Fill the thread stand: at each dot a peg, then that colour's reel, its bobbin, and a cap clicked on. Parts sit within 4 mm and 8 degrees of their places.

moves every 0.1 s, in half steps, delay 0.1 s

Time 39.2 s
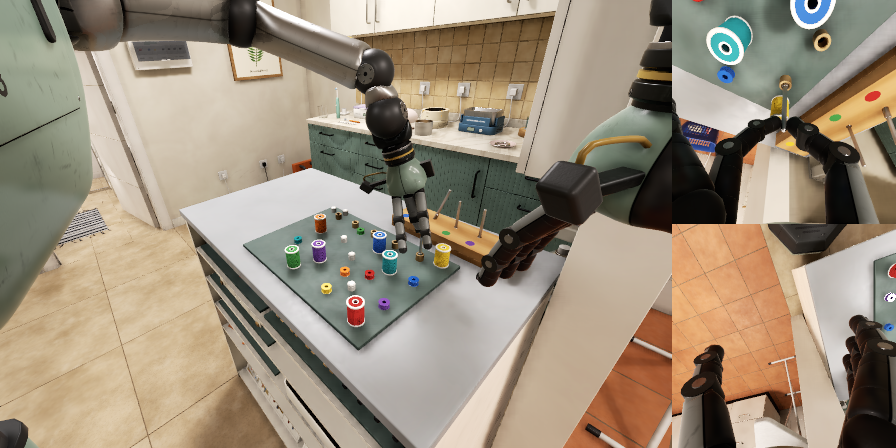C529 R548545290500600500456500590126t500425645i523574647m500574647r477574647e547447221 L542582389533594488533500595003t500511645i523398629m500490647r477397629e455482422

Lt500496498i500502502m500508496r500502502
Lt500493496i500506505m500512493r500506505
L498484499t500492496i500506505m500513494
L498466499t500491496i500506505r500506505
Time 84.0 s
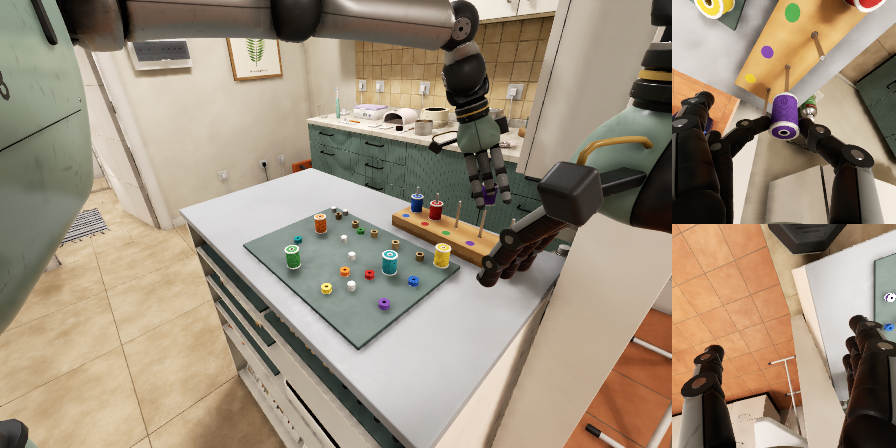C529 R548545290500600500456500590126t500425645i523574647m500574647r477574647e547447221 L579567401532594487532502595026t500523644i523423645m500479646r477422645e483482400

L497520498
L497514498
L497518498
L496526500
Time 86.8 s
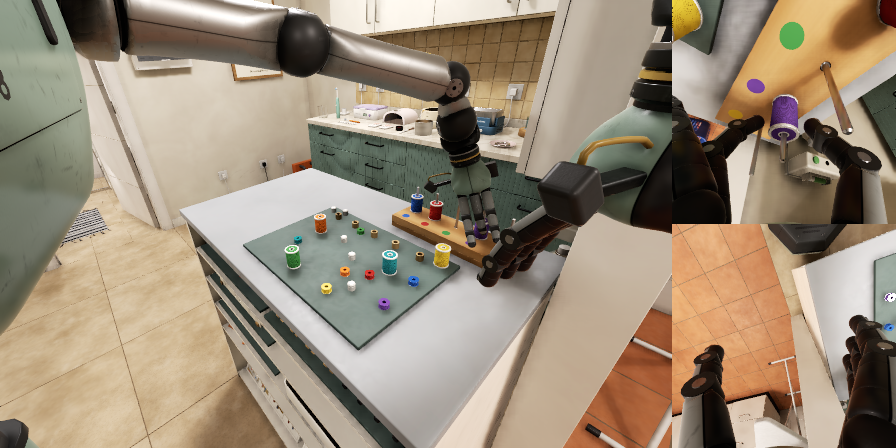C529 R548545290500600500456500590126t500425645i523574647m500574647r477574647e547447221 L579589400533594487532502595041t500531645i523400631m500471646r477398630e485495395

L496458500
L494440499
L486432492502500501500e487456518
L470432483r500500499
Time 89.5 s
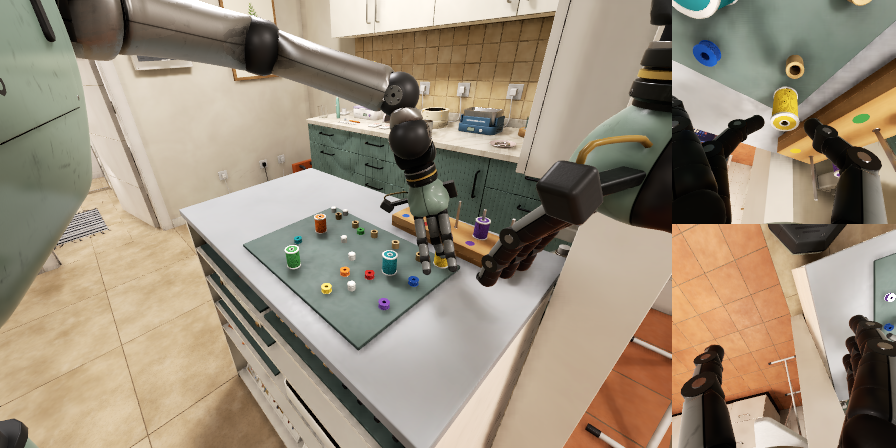C529 R548545290500600500456500590126t500425645i523574647m500574647r477574647e547447221 L552592384532594488532501595041t500530645i523400631m500472646r477401632e464495416

L498508499t500489500m500511500
L498504499t500499500m500502500
Lt500496499i500499499m500507498r500498498
Lt500494498i500502502m500513496r500502501
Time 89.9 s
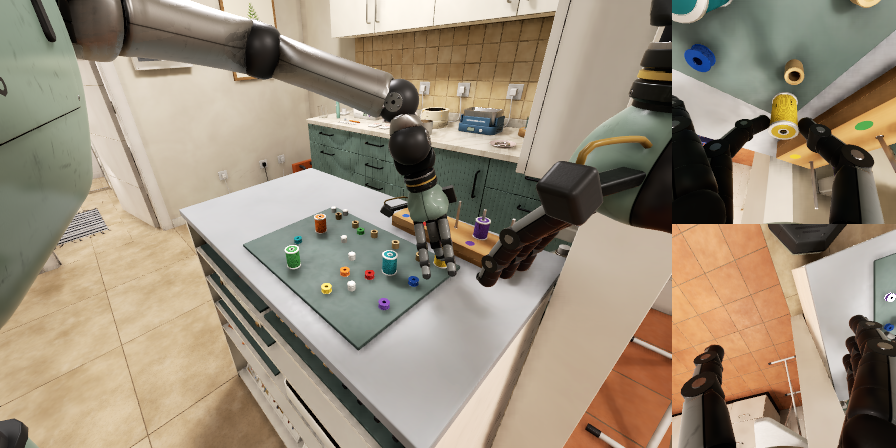C529 R548545290500600500456500590126t500425645i523574647m500574647r477574647e547447221 L552594384532594488532501595029t500524645i523400632m500477647r477401632e464496415

Lt500491497i500505504m500514495r500505504
Lt500490497i500507505m500514495r500506504
L498496499i500507505r500504503
L498486499i500507505r500502502
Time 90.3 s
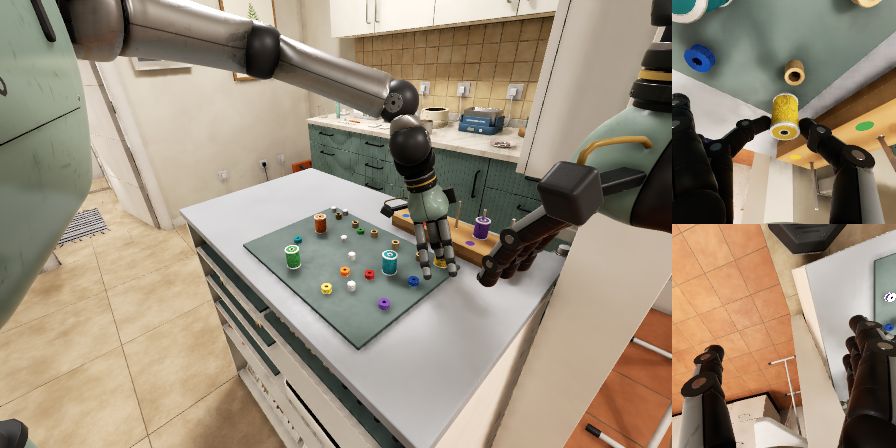C529 R548545290500600500456500590126t500425645i523574647m500574647r477574647e547447221 L552594384532594488532501595026t500524644i523407637m500480646r477409639e464496415

L501472498i500507504
L518460501
L536450505i500504502r500501500
L554446506i500505503r500502501
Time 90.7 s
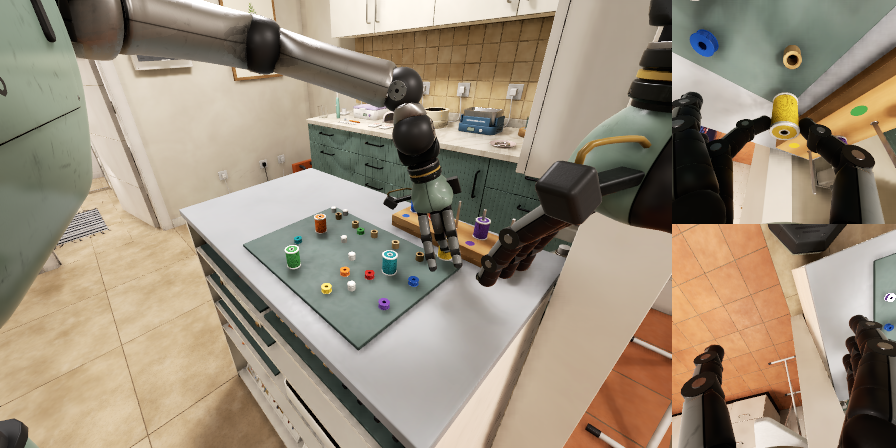C529 R548545290500600500456500590126t500425645i523574647m500574647r477574647e547447221 L555588384533594488532501595026t500524644i523414641m500480646r477411640e465494415

L564442509499500502500i500506503r500503502
L568440509497500501500r500505503
L568442506
L567442508i500503501r500502501
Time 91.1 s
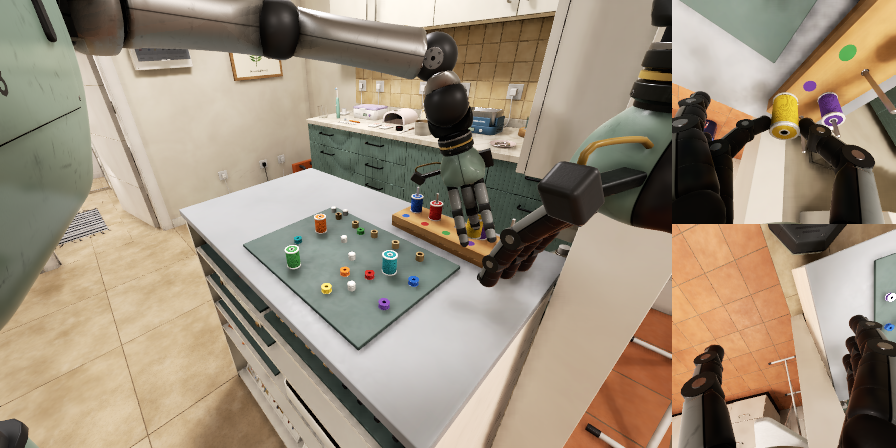C529 R548545290500600500456500590126t500425645i523574647m500574647r477574647e547447221 L570576386532594487532502595026t500524644i523420644m500480646r477415642e474488409

L567442508500500500500r500501500
L562450508
L552460506500500500500r500502501
L536476505r500504502
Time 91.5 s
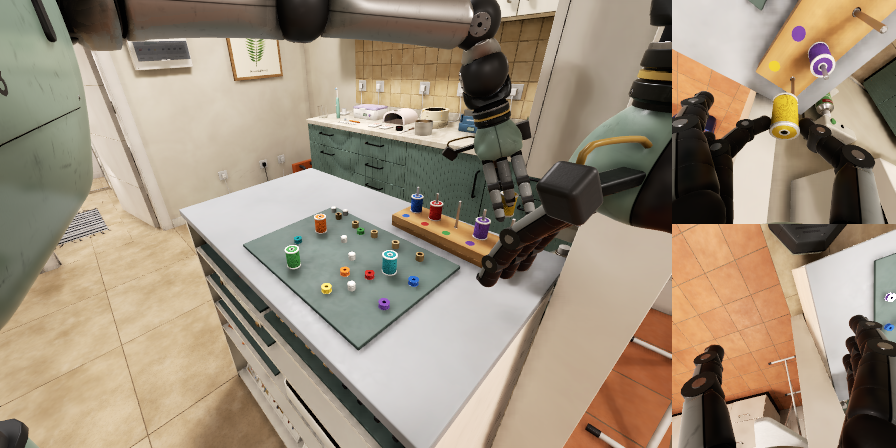C529 R548545290500600500456500590126t500425645i523574647m500574647r477574647e547447221 L584565388532594486532503595026t500524644i523423645m500480646r477417643e486483396

L521490503
hold
L497498501
hold
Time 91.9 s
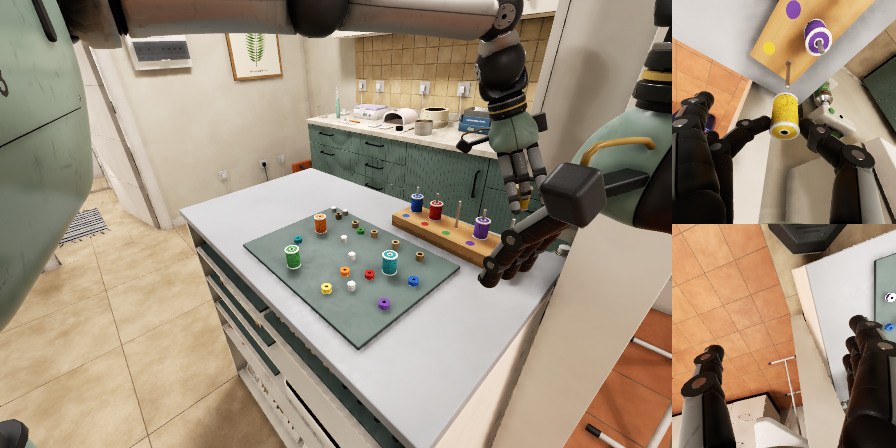C529 R548545290500600500456500590126t500425645i523574647m500574647r477574647e547447221 L589563388532594486532503595026t500524644i523423645m500480646r477420645e493482385

hold
hold
hold
L492498498
L489498499
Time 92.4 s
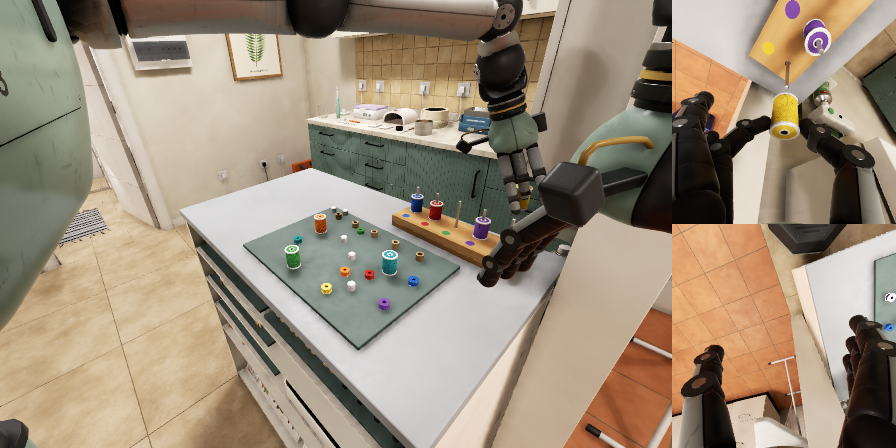C529 R548545290500600500456500590126t500425645i523574647m500574647r477574647e547447221 L589563388532594486532503595026t500524644i523423645m500480646r477420645e493482385

hold
hold
hold
hold
L497512498
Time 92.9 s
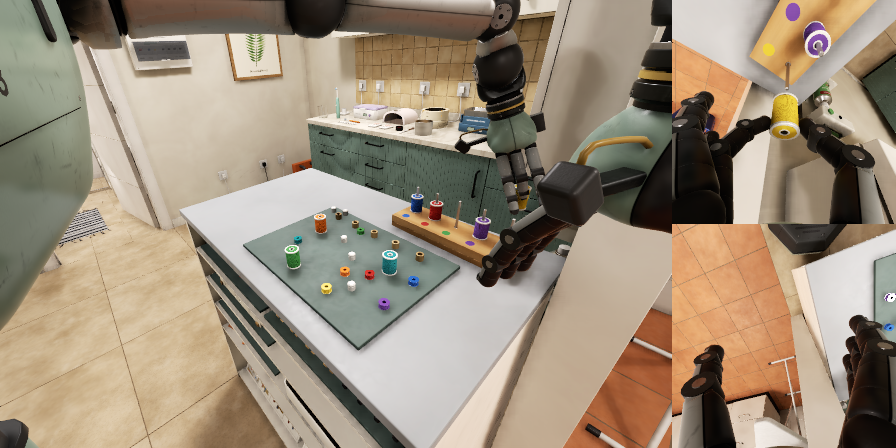C529 R548545290500600500456500590126t500425645i523574647m500574647r477574647e547447221 L589563388532594486532503595026t500524644i523423645m500480646r477420645e492482386

L497526498503500499500
L497528498
L496522500
L494518499
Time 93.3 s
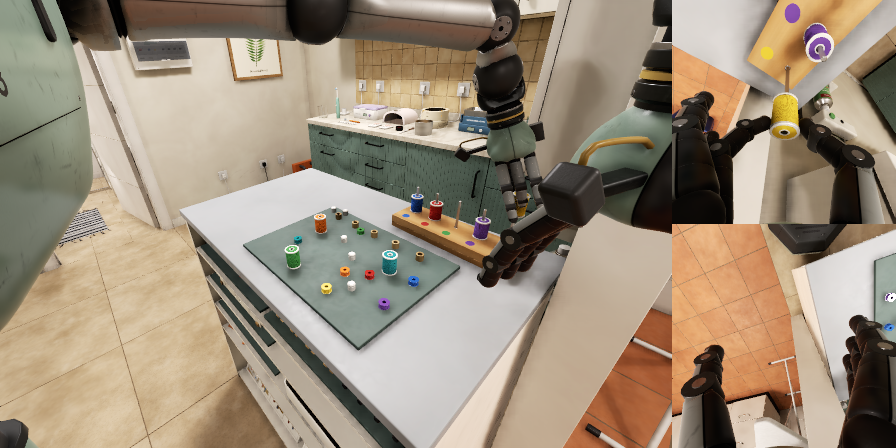C529 R548545290500600500456500590126t500425645i523574647m500574647r477574647e547447221 L589568388532594487532502595026t500524644i523423645m500480646r477420645e493484385

L494516499
L494518499
L494526499
L494536499
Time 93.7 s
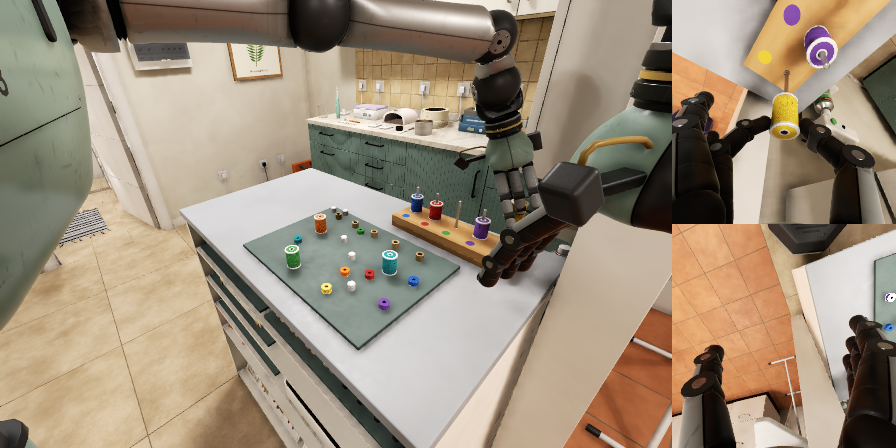C529 R548545290500600500456500590126t500425645i523574647m500574647r477574647e547447221 L589572388532594487532502595026t500524644i523423645m500480646r477420645e493487384

L494544499
L494546499
L492542498501500498500
L492534498
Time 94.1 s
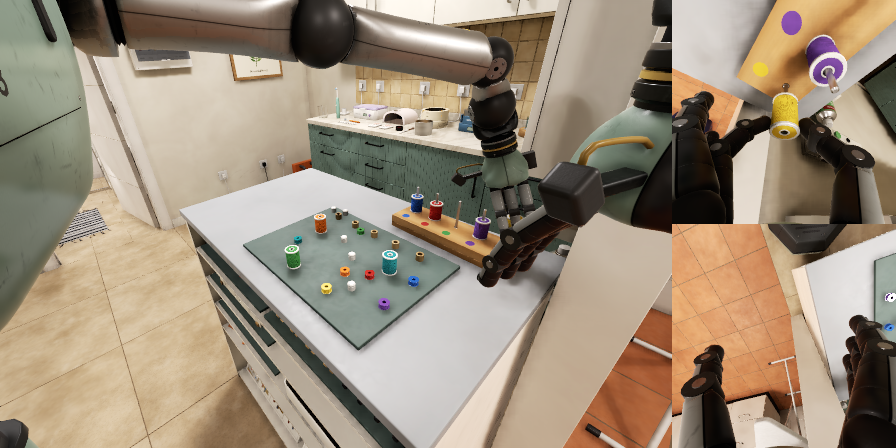C529 R548545290500600500456500590126t500425645i523574647m500574647r477574647e547447221 L589580388532594487532502595026t500524644i523423645m500480646r477420645e495493379

L492524498e507520479
L494512499
L491506500t500493498m500510497r500501500
L492504498t500498499m500503499
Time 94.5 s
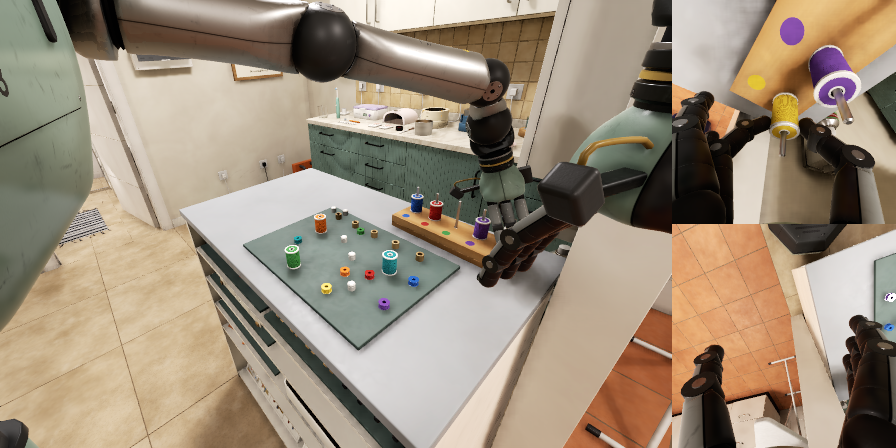C529 R548545290500600500456500590126t500425645i523574647m500574647r477574647e547447221 L589588388532594488532501595026t500524644i523423645m500480646r477420645e495496377

Lt500501500m500499500r500499500
Lr500499500
Lt500501500
L492500498t500501500m500499500
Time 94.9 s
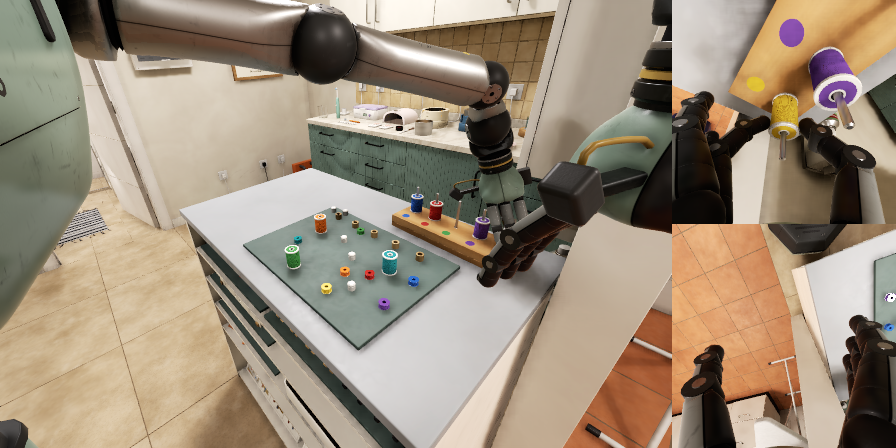C529 R548545290500600500456500590126t500425645i523574647m500574647r477574647e547447221 L589588388532594488532501595029t500525644i523423645m500478646r477420645e495497376

Lt500503500m500497500
Lt500506500i500492496m500493500r500493496
L491494500i500484491m500494500r500487492
L491480500t500503500i500483491m500496500r500483489
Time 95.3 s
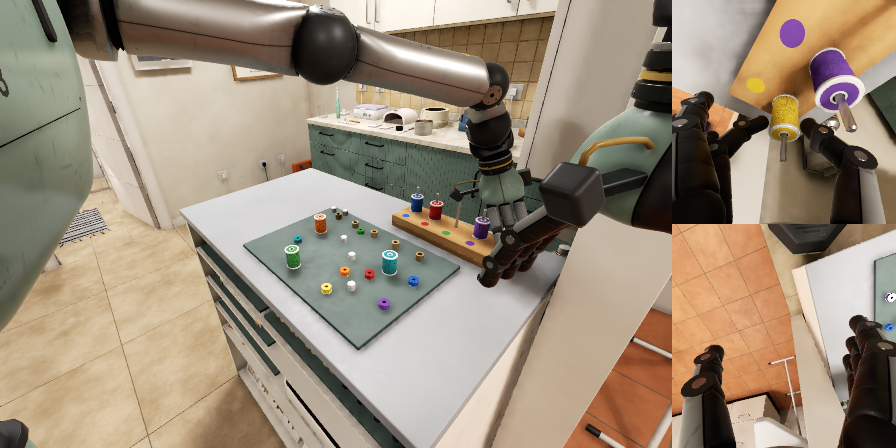C529 R548545290500600500456500590126t500425645i523574647m500574647r477574647e547447221 L589589388532594488532501595033t500527644i523422645m500476646r477420645e495497376

L491462500i500484490r500487491
L489442499500504500500i500489492r500489492
L480436498500508500500i500493494
L451460497499510502500r500496496
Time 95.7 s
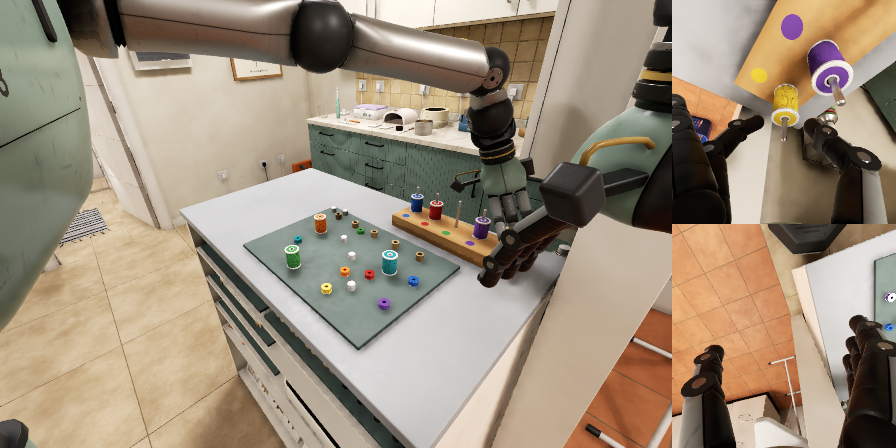C529 R548545290500600500456500590126t500425645i523574647m500574647r477574647e547447221 L589582388532594488533501594041t500530645i523401633m500471646r477402633e494492382

L427486499499510502500r500498498e438506589
L414496501498510499500i500497497
L401500501498512499500
L391504498500512500500
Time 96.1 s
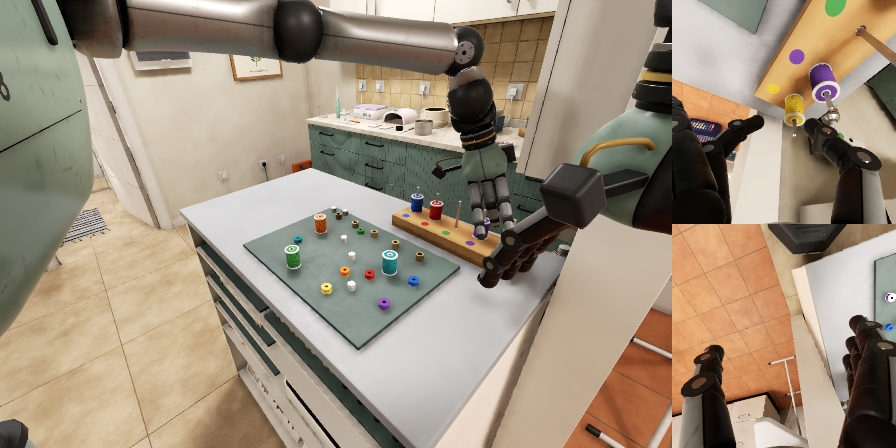C529 R548545290500600500456500590126t500425645i523574647m500574647r477574647e547447221 L576576388531594485540501592041t500530645i523399631m500471646r477398629e481491402

L389506497500512500500e415518564
L392508496499514502500
L391508498499514502500
L391510498499514502500
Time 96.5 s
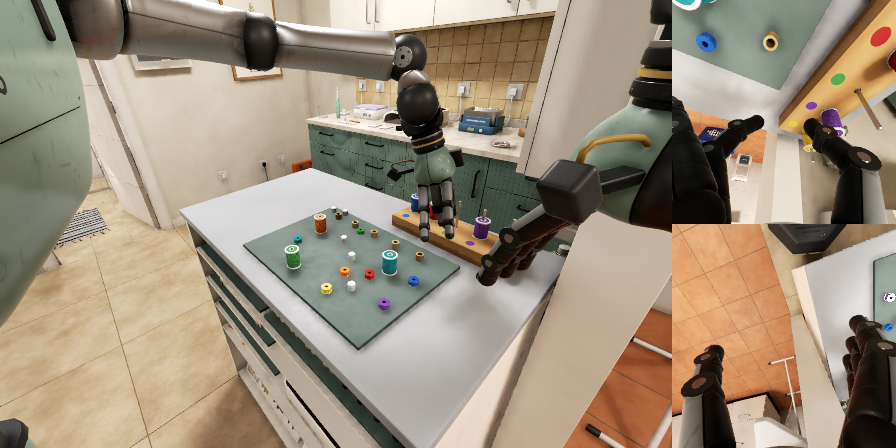C529 R548545290500600500456500590126t500425645i523574647m500574647r477574647e547447221 L552578388530594483548500588042t500530645i523399631m500471646r477397629e461493418

L389510497497514501500
L391508497500514500500
L390508499500514500500
L391508497499514502500
